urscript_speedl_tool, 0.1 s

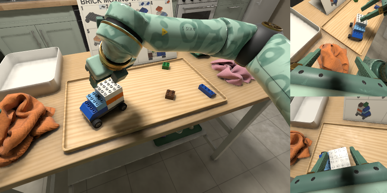R -120 260 337, -40 81 43, 73 0 68, 69. L -364 230 223, 44 78 44, 70 1 -71, 110. Base. Head -21 45. Camera 380, 0 71 70, 100 0 0

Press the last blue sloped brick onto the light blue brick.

speedl(in_tool([-0.069, 0.164, -0.069, -0.49, -0.03, 0.70]), a=5) # right
rq_move(55) # right
speedl(in_tool([0.000, 0.000, 0.000, 0.00, 0.00, 0.00]), a=5) # left
rq_move(0) # left
set_base([0.000, 0.000, 0.00])
set_head([0.00, 0.00])
